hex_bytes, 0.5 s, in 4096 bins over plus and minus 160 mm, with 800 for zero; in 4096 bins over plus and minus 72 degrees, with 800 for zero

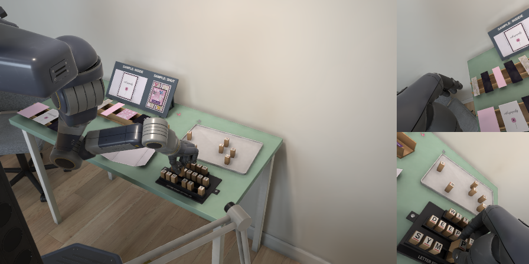R -54 722 835, 2 100 0, 59 -1 81, 4, tips 15 33 124, 16 59 126, 7 45 63, -10 42 56, -22 41 51. L -680 480 1219, 0 100 0, -30 0 -95, 96, tips 15 12 123, 21 -106 124, 4 -106 125, -13 -107 122, -28 -104 102. Base. Camera 801, 0 57 82, 100 0 0

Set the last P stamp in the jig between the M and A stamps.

81A7CE8EB8078007BEFFF800800800800800800800800800800800800800800800800800800800800800000800800800800800800800800800800800800800800800800800800
